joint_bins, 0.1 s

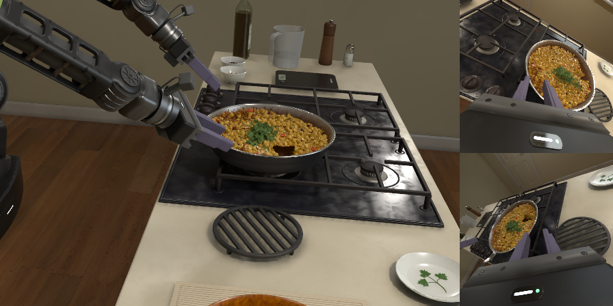R joints -42 26 -16 111 115 5 71, 604 113 174, 65 54 -54, 45 -84 -31, 33. L joints 62 -3 32 113 22 21 140, 555 445 171, 71 4 -70, 20 -97 15, 33. Torso joints 569. Camera 676 -875 624, -5 90 -44, 100 8 6

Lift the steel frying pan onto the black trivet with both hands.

112 145 112 112 144 123 134 78 129 137 128 124 142 119 120 76 128
